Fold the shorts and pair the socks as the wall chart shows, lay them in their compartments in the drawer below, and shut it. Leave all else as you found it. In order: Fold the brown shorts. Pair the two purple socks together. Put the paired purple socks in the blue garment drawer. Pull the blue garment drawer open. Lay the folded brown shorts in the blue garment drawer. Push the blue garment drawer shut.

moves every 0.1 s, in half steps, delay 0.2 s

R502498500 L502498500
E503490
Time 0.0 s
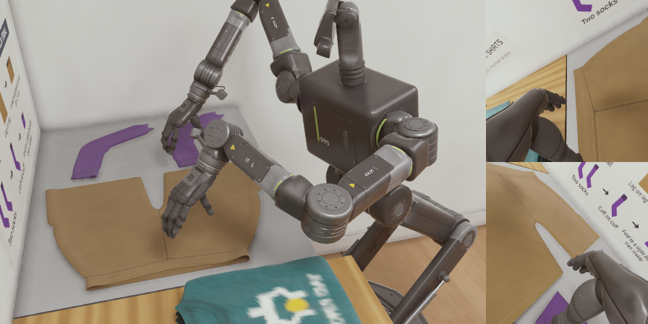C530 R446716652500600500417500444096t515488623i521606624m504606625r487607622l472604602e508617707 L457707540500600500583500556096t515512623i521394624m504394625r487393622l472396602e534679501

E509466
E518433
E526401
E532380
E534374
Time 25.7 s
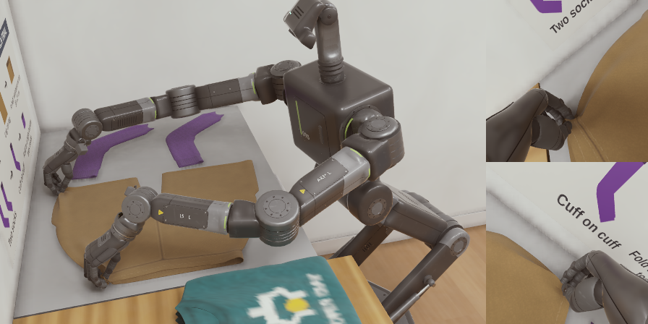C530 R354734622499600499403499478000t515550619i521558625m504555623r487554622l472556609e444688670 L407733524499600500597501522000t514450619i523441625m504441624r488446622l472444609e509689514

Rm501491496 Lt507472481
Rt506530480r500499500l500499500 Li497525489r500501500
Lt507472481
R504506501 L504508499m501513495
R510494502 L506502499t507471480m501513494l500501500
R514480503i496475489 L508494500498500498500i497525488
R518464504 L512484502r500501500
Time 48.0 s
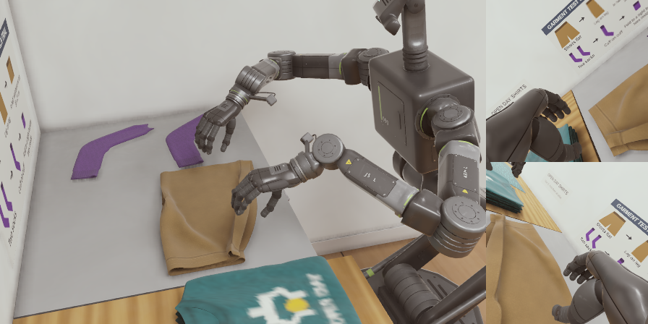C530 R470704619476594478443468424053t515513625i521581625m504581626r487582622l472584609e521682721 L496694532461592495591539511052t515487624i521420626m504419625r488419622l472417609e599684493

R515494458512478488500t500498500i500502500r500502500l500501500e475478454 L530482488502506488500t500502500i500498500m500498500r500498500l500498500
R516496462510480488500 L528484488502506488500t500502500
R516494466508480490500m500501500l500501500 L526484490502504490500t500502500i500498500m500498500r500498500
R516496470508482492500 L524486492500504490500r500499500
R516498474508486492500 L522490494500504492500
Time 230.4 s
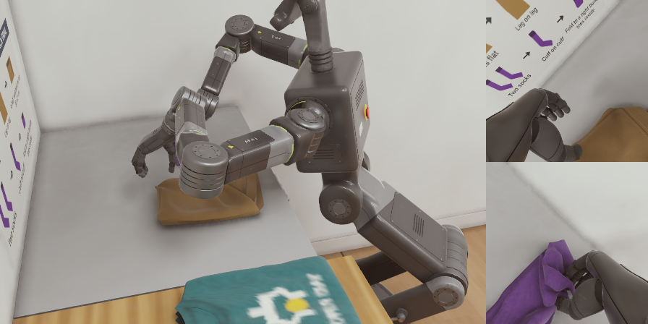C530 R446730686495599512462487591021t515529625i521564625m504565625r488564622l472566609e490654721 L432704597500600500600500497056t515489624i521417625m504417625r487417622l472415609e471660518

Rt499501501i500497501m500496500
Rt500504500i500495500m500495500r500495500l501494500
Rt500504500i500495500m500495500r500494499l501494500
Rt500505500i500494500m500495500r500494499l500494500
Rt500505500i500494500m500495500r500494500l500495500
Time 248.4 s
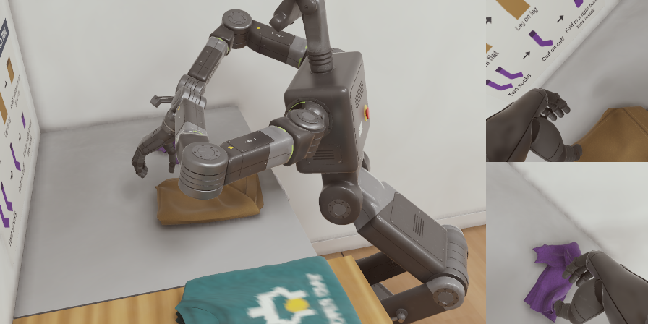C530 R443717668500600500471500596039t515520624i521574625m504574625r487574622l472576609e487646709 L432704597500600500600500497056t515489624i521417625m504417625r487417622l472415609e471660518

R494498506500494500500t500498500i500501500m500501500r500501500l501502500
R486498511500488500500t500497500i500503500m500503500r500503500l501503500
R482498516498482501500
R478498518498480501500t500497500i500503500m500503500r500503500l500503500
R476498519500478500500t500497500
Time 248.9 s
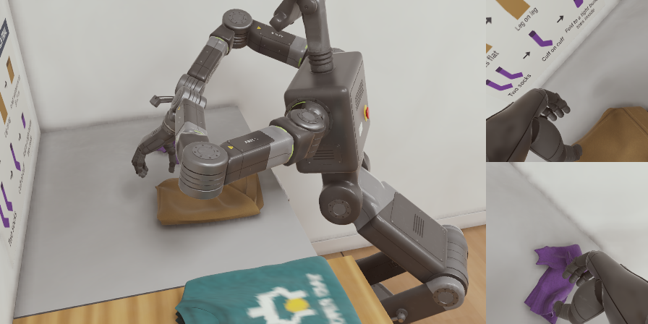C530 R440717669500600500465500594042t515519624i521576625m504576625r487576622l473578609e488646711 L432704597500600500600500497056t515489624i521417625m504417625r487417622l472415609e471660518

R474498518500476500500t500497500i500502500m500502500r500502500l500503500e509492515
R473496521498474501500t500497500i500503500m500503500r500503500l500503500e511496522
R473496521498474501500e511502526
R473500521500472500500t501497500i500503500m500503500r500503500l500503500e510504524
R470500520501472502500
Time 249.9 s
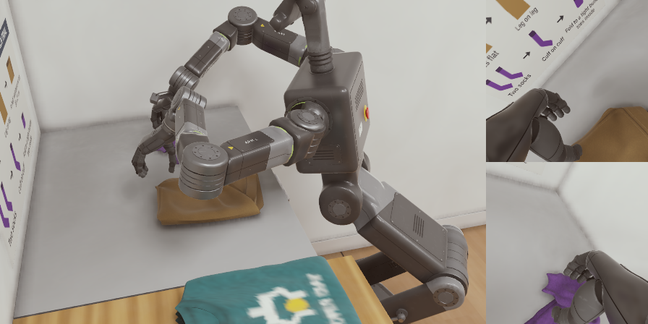C530 R425719680500600500425500567058t515511624i521583625m504583625r487584622l472586609e492649723 L432704597500600500600500497056t515489624i521417625m504417625r487417622l472415609e471660518

R495538508499486503500
R499544503498490501500e498520504
R499542503
R501526502500498500500
R503512501
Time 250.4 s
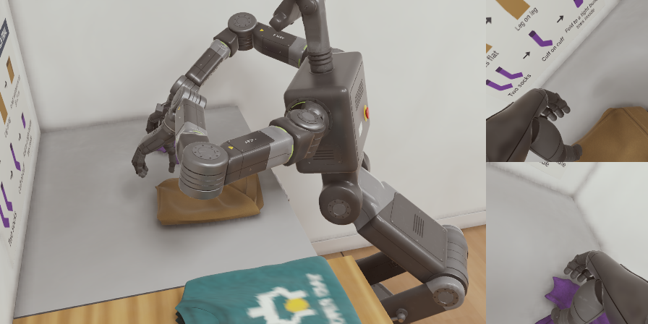C530 R422730682499600500417499555061t515509624i521585625m504585625r487585622l472587609e492654725 L432704597500600500600500497056t515489624i521417625m504417625r487417622l472415609e472659518

hold
hold
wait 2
R503498501
R503502501
R503504501
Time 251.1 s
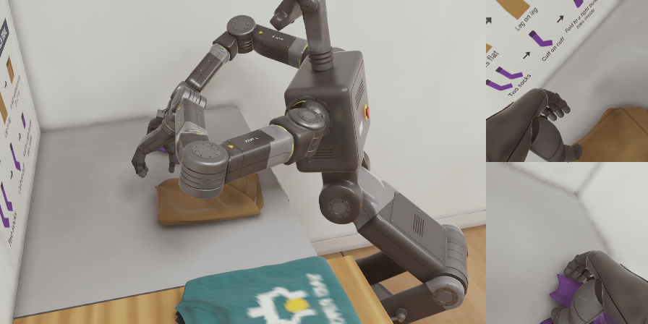C530 R422733682499600500416499555061t515509624i521585625m504585625r487585622l472587609e491655725 L432704597500600500600500497056t515489624i521417625m504417625r487417622l472415609e471659518

R501504502
R501504502
R503504501
R503506501t500503500i500499500r500496500l500496500
Rt501511500i500495500m500497500r500494500l500494500
R504506502t501520499i499490500m500495500
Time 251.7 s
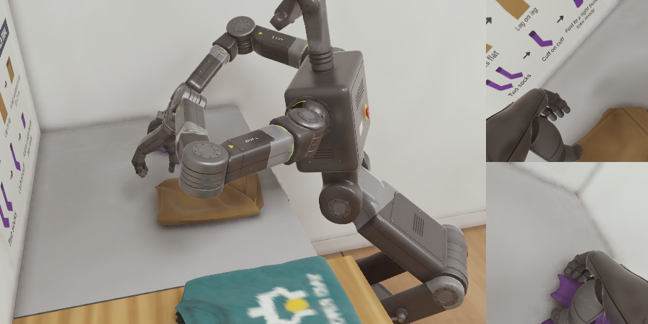C530 R422734682499600500416499555061t515509624i521585625m504585625r487585622l472587609e491656725 L432704597500600500600500497056t515489624i521417625m504417625r487417622l472415609e471659518

Rt502524497i499489499m500493499r500497500l500497500
Rt503532492i499484497m501490498r500496500l500496500
Rt502519495i500488498m501490499r500493500l500493500
Rt500505499i500492499r500492500l500492500
Rt499494504i501498501m500496501r500491500l500492500
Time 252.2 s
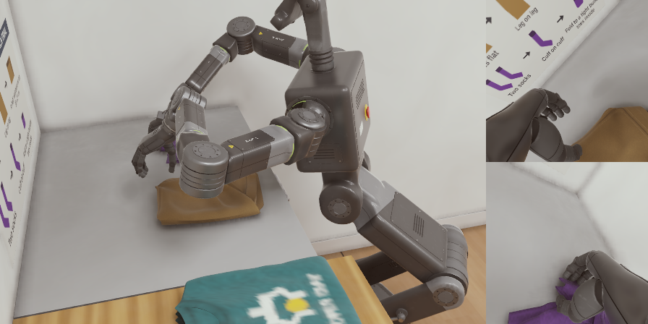C530 R421734682499600500416499555019t517539619i520570624m504575624r487578622l472579610e491657725 L432704597500600500600500497056t515489624i521417625m504417625r487417622l472415609e471659518

Rt499491504i500501501r500493500l500494500
R504504500t499492503r500495500l500495500
Ri500501501m500498501r500496500l500496500
R504506500t499495502
Rt499495502i500502501m500499501r500499500l500499500
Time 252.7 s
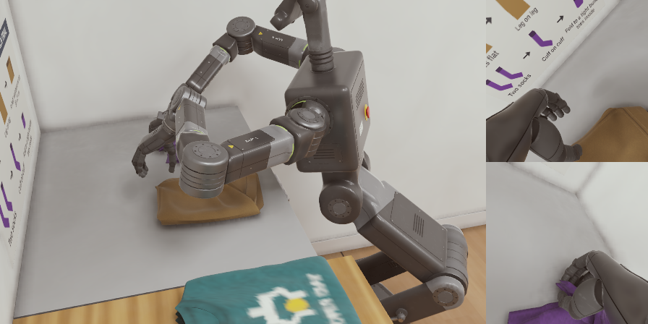C530 R421734682498600501416498555018t516535622i520565624m504570624r487566622l472568610e491657725 L432704597500600500600500497056t515489624i521417625m504417625r487417622l472415609e471659518

Rt499492502i500504501m500501501r500503500l500504500
Rt499488502i500506501m500503501r500507500l500507500
Rt499487502i500506501r500508500l500508500
R504506500t499487501i501506500m500504500
Rt500487501i501505500
Rt500488501m499503500
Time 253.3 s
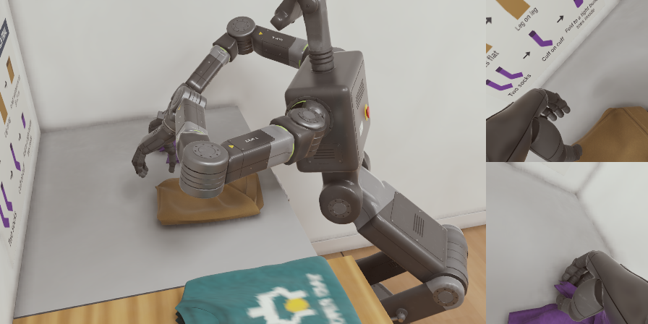C530 R421734682499600500416499555029t515528624i521571625m504571625r487573622l472574610e491657725 L432704597500600500600500497056t515489624i521417625m504417625r487417622l472415609e471659518

Rt500489501i500501500m500501500
R507504500t500496501i500499500r500496500l500497500
Rt501511498i499494499m500497499r500495500l500496500
Rt502528492i499486497m500492498
R503506501t504541483i499479494m500488497
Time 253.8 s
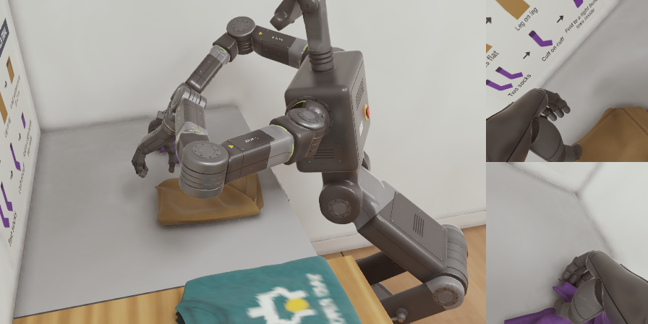C530 R422734682499600500416499555035t515523624i521572625m504573625r487570622l472573610e491656725 L432704597500600500600500497056t515489624i521417625m504417625r487417622l472415609e471659518

Rt504535483i500480494m500488497r500498500l500497500
Rt503519491m500491498r500495500l500495500
Rt502512495i500488497m500494499r500495500l501494500
R503504501t501507498i499490498m500495500r500495500l501495500
Rt500501501i499493499m500497500r500496500l500496500
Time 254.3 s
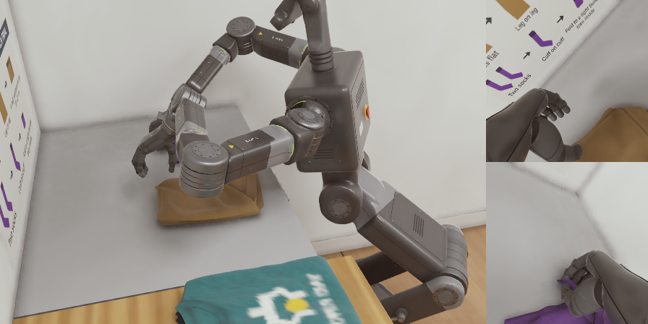C530 R422734682499600500416499555000t517548617i522563623m504564623r487565622l472568610e491657725 L432704597500600500600500497056t515489624i521417625m504417625r487417622l472415609e471659518

Rt499497502i499496499r500497500l500497500
Rt499496503i500497500m500498500r500497500l500497500
Rt499495502i500498500m500499500
R505506501t500504499i500495499m500498500
Rt502515494i499490497m501495499r500498500l500498500
Rt504527486i499483494m501492497
Rt505531481i499480492m501490496
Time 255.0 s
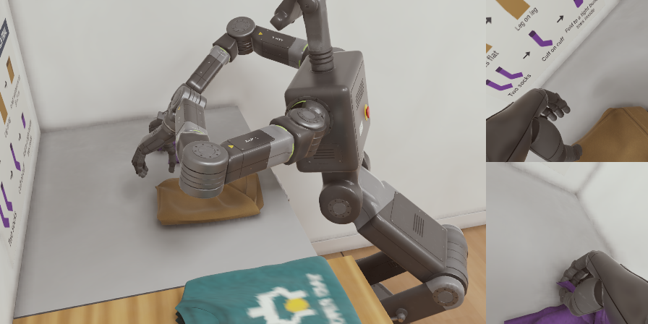C530 R421734682498600500416498555002t516543621i521560624m504560624r487559622l472561610e491657725 L432704597500600500600500497056t515489624i521417625m504417625r487417622l472415609e471659518

R507506500t505532480i499479491m500490496r500499500l500499500
Ri499478491m500489496r500498500l500499500
R505506501l500498500
Rt507532479m501488495r500498500
Rt506533479i502477490r500498500l500498500
R504506500m501488495
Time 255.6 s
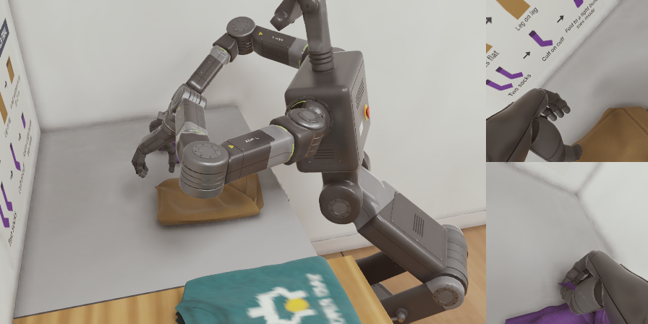C530 R422734682498600501416498555000t515545621i518559624m504559624r487556622l472558610e491657725 L432704597500600500600500497056t515489624i521417625m504417625r487417622l472415609e471659518

hold
Ri497477490
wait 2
Rt504534478m500487494r500499500l500499500
R507496500497498499500
R511478503496494500500
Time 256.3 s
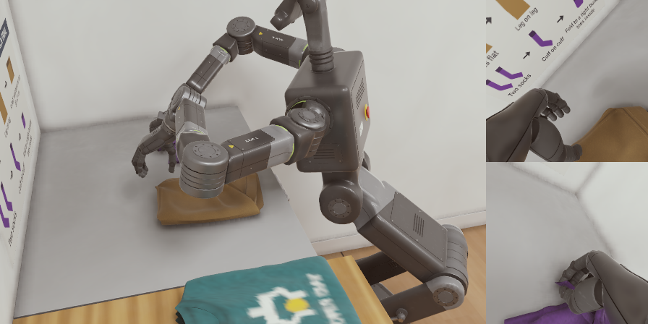C530 R422734682498600501416498555000t517545621i523559625m504559625r487555622l472556610e491657725 L432704597500600500600500497056t515489624i521417625m504417625r487417622l472415609e471659518

R512462504496488500500t504534478i497476489
R515458505496486500500
R519466505496484500500r500499500
R518472503496482500500
R518480503496480500500
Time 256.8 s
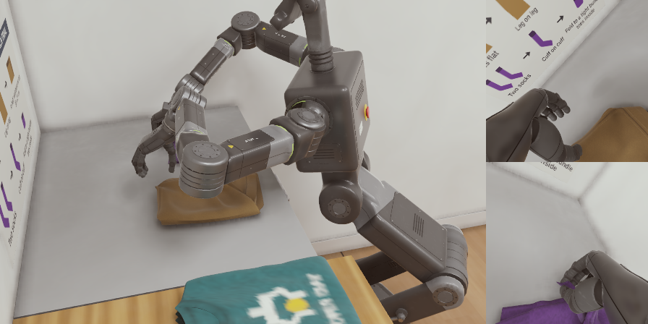C530 R425727682498600497411500546000t516545621i519560625m503558624r487554622l472556610e496653731 L432704597500600500600500497056t515489624i521417625m504417625r487417622l472415609e472659518

R520484502496478500500
R522486501497476502500e524490525
R523488500497474502500
R523494500498476501500
R522496501500476500500
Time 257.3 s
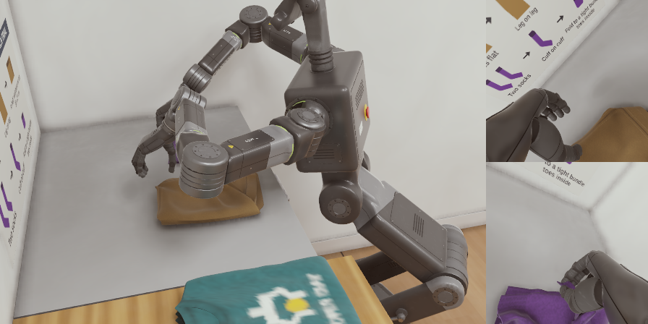C530 R430723682498600493404500526000t516546621i519560625m503558624r487553622l472556610e503651738 L432704597500600500600500497056t515489624i521417625m504417625r487417622l472415609e471660518

R521500499502476499500
R518502499502478499500
R518504499502480499500
R518506499503482501500m501488495
R516508500503484501500
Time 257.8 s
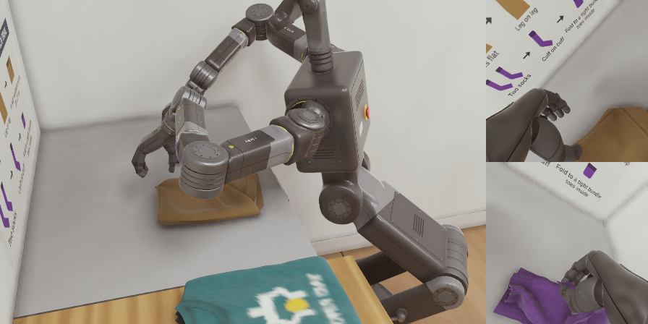C530 R435723682500600495400500506000t517546621i519560625m503558624r487553622l472556610e507651743 L432704597500600500600500497056t515489624i521417625m504417625r487417622l472415609e471660518

R513508499502484499500
R509504499500488500500t505534478i501474488l500499500
hold
hold
Rm502488494
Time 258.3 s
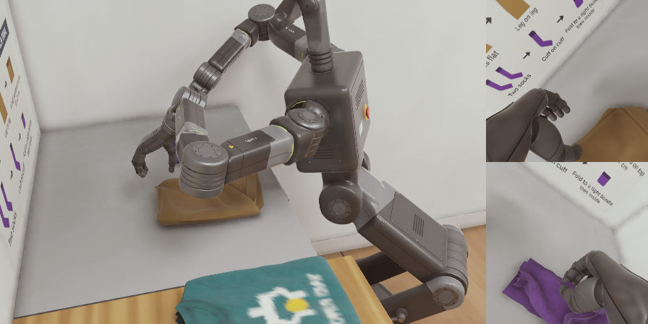C530 R437725681500600496400500494000t518546621i521560625m503557625r487553622l472555610e509653745 L432704597500600500600500497056t515489624i521417625m504417625r487417622l472415609e471660518

Rr500499500
Rm501488494
hold
Ri498474488
hold
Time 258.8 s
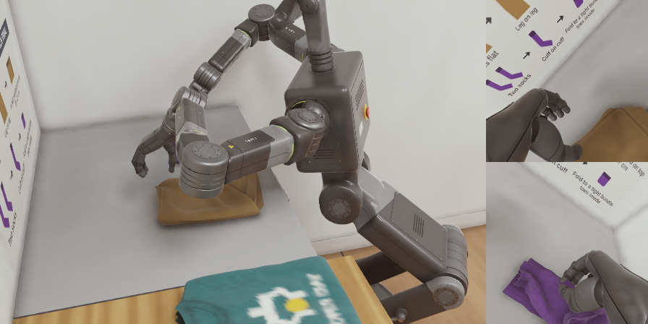C530 R437725681500600496400500494000t519546621i521560625m504557625r487552622l472555610e509653745 L432704597500600500600500497056t515489624i521417625m504417625r487417622l472415609e471660518

R503502501
R507512500503498501500
R511522498504498500500
R512524497504498500500e492504495
R511520498503498501500
R506512499504496502500
